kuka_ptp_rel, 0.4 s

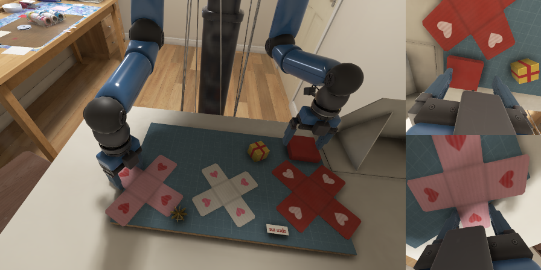R joints -1 21 69 0 -91 -64, 564 -204 30, 0 0 -100, 91 -42 0, 69. L joints 16 -4 110 0 -107 -15, 396 304 79, 0 0 -100, 1 -100 0, 94. Torso joints 747. Base. Camera 849 11 537, -68 -3 -73, -12 99 6

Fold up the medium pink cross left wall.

R: PTP_REL {A1 0.00, A2 -2.22, A3 3.58, A4 -0.03, A5 -1.33, A6 -1.24}
R: GRIP(65.0)
L: PTP_REL {A1 -0.12, A2 -0.16, A3 0.28, A4 -0.04, A5 -0.06, A6 0.11}
